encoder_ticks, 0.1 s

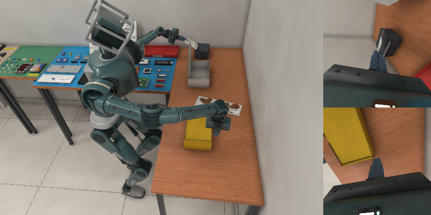R joints 99 22 -112 57 114 -76 -60, 606 -162 148, 0 14 -99, 100 0 0, 0. L joints 139 136 -112 87 97 -47 -141, 295 730 162, 89 23 -40, -41 0 -91, 0. Torso joints 388. Base. Camera 592 -952 1099, -22 68 -70, 97 23 -8
3176,2301,777,2692,3350,1185,1363,0,3625,3601,771,3038,3148,1517,446,0,388,0,0,2048

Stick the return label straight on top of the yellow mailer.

3176,2300,777,2690,3351,1183,1362,0,3625,3601,771,3038,3149,1517,445,0,388,-24,-22,2065
